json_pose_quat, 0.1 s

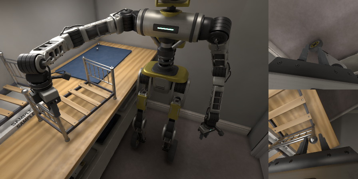R 566 -302 996, 0 0 -100, 31 95 0, 36. L 49 350 513, 0 0 -100, 71 -71 0, 30. Base. Camera 827 150 1430, -73 -31 -62, -39 92 0
{"right": {"position": [0.566, -0.302, 0.996], "rotation": [0.001, 0.154, 0.988, 0.000], "gripper": 0.036}, "left": {"position": [0.049, 0.350, 0.513], "rotation": [0.000, 0.924, 0.382, 0.000], "gripper": 0.030}, "base": [0.000, 0.000, 0.000]}

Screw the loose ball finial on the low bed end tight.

{"right": {"rotation": [0.001, -0.085, 0.996, 0.000]}}
